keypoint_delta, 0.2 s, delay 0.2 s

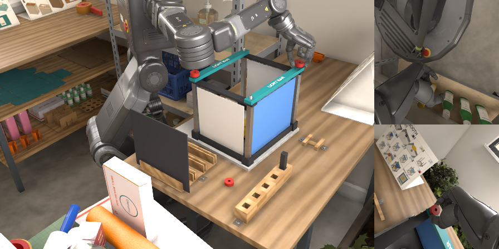R 337 560 1164, 1 100 1, 99 0 -14, 12, tips 14 27 124, 15 65 125, 7 44 64, -10 41 58, -22 40 52. L -217 1240 1802, -10 68 73, -30 -72 63, 27, tips 15 -17 124, 15 -76 126, 7 -44 74, -10 -40 66, -21 -39 59. Base. Camera 1629, -3 56 83, 100 5 0

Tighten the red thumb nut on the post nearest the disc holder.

R501500502515500514486499480t500500500i500500500m500500499r500500500l500500500 L500500500502503497499497503t500500500i500501500m500500500r500500499l500500500 B500500500
